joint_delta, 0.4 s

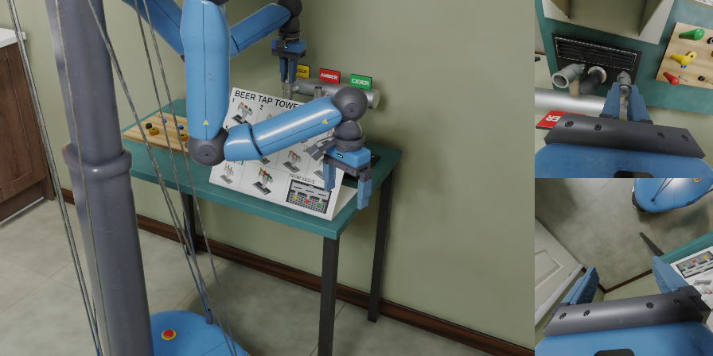R joints 41 -10 125 0 -113 -42, 290 -401 231, 1 -1 -100, 0 100 -1, 94. L joints -8 30 80 0 -110 28, 600 145 277, 0 1 -100, -35 94 1, 18. Torso joints 815. Base. Camera -616 -1202 969, 55 66 -50, 76 -64 -1

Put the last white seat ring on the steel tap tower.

L500500500500500500510 B500500500
